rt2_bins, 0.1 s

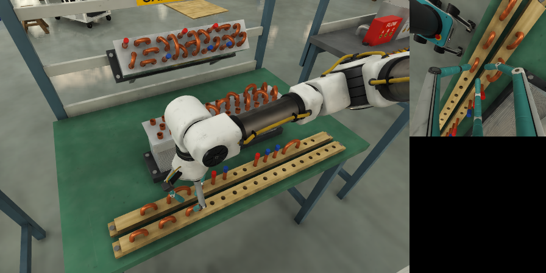R 392 0 40, 0 0 -100, 100 0 0, 38, tips 0 -26 199, 22 13 199, -22 13 200. Base. Camera 85 134 620, 62 -34 -70, -46 -89 2

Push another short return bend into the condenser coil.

0 128 128 124 128 128 128 200 128 128 128 128 128 128 128 128 128 128 128 128
